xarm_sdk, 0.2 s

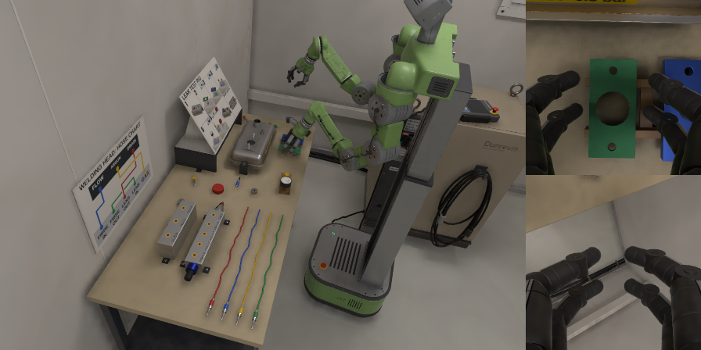R 563 -327 243, 42 -11 -90, 90 -10 43, 22, tips 18 -19 147, 18 19 146, -18 19 146, -18 -19 147. L 484 -50 40, 44 6 -89, 13 -99 -1, 65, tips 18 41 147, 18 -40 147, -18 -40 147, -18 40 147. Base. Camera 133 1408 1136, 23 -72 -66, -93 -36 7
right.set_servo_cartesian([562.6, -326.9, 242.5, 154.4, 3.2, 82.2])
right.set_gripper_position(147)
right.move_thumb(18.4, -19.0, 146.6)
right.move_index(18.4, 18.8, 146.3)
right.move_middle(-18.4, 18.8, 146.3)
right.move_ring(-18.4, -18.9, 146.6)
left.set_servo_cartesian([483.7, -49.8, 39.9, -179.6, -26.5, 7.4])
left.set_gripper_position(436)
left.move_thumb(18.4, 40.7, 147.0)
left.move_index(18.4, -40.0, 146.8)
left.move_middle(-18.4, -40.0, 146.8)
left.move_ring(-18.4, 40.0, 146.8)
base.move(0.0, 0.0, 0.0)

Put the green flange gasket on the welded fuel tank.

right.set_servo_cartesian([562.2, -326.6, 242.8, 154.5, 3.3, 82.2])
right.set_gripper_position(148)
right.move_thumb(18.4, -19.1, 146.6)
right.move_index(18.4, 19.3, 146.8)
right.move_middle(-18.4, 19.3, 146.8)
right.move_ring(-18.4, -19.3, 146.8)
left.set_servo_cartesian([483.9, -49.3, 30.9, -179.9, -26.9, 7.5])
left.set_gripper_position(438)
left.move_thumb(18.4, 40.6, 147.0)
left.move_index(18.4, -40.3, 146.9)
left.move_middle(-18.4, -40.3, 146.9)
left.move_ring(-18.4, 40.4, 146.9)
base.move(0.2, 0.1, 0.0)
